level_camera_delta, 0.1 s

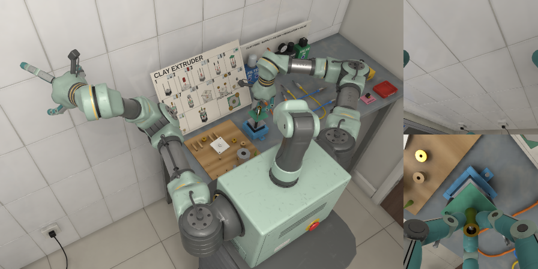R 248 1093 1009, -2 100 2, 71 0 71, 14, tips 0 -15 146, 13 7 147, -12 7 146. L -394 694 728, -69 35 63, 68 2 74, 142, tips 0 82 147, 71 -41 147, -71 -41 147. Base. Camera 1236, 1 78 62, 100 -1 0

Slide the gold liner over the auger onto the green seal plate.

R500500500500500500505t500497500i503502500m497502500 L500500500 B500500500
